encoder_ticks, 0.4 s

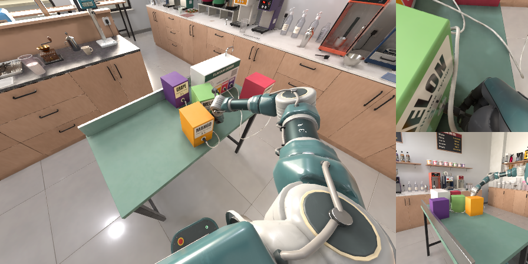R joints 77 52 -110 74 -115 49 -37, 630 -347 55, 43 41 -80, -2 -88 -47, 0, tips 12 48 121, 15 65 127, 7 45 63, -10 43 56, -22 42 51. Torso joints 837. Base. Camera 115 -37 691, 56 -24 -79, -40 -92 0
2923,2634,801,2888,739,2602,1632,0,12,48,121,15,65,127,7,45,63,-10,43,56,-22,42,51,837,0,0,2048

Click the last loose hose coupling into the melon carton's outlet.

2927,2624,809,2880,736,2589,1625,0,20,77,102,25,17,100,7,45,63,-11,42,56,-21,41,51,838,0,0,2048
